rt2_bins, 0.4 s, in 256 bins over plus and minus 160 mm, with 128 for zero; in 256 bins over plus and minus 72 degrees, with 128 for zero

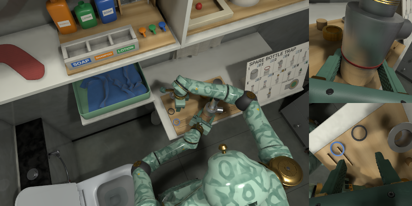R 550 -71 916, 0 -1 -100, 94 -34 0, 52. L 468 -226 845, 55 -80 -24, -82 -57 0, 61. Base. Camera 163 199 1898, 41 -14 -90, -35 -94 -1

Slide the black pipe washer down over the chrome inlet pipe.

0 138 146 90 128 128 128 134 128 128 128 128 128 128 135 128 128 128
